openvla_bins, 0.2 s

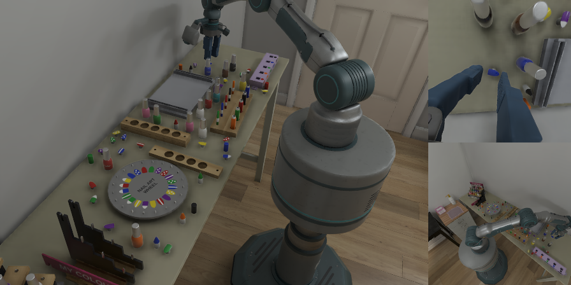R -26 -378 1716, -9 81 58, -61 42 -67, 34. Base. Camera 1672, 5 -76 -64

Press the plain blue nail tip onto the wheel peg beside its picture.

124 130 134 127 128 129 95 128 128 128
